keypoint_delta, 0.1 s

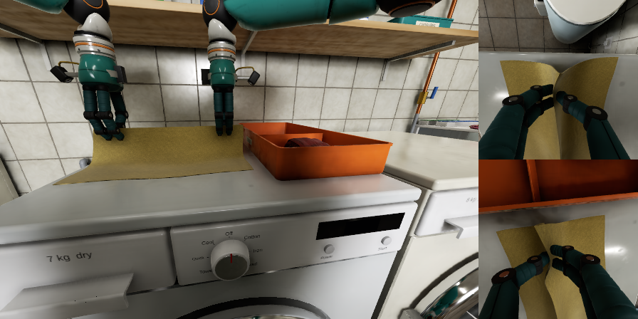R -37 52 394, 0 100 -2, 12 -2 -99, 0, tips 0 -19 143, 12 -4 144, -12 -4 144. L -277 53 362, 2 100 -1, -13 1 99, 0, tips 0 5 146, 12 -12 146, -12 -11 147. Base. Head -10 18. Camera 120, 0 31 95, 100 0 0

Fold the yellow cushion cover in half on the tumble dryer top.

R502479489500501500498501500t500522491i500484490m500484490 L501479499500501500498501500t500471481i500521490m500524488 B500500500
